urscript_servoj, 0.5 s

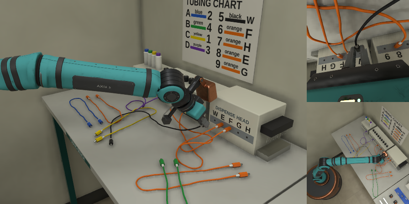R joints 37 26 74 24 45 -40, 885 -541 915, 63 -11 -77, 17 99 0, 13. Camera 196 -1045 1384, 61 68 -42, 73 -68 -3
servoj([0.6471, 0.4624, 1.2986, 0.4272, 0.7861, -0.6899])
rq_move(224)

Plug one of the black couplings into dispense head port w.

servoj([0.6350, 0.5003, 1.2268, 0.3730, 0.8566, -0.6412])
rq_move(254)
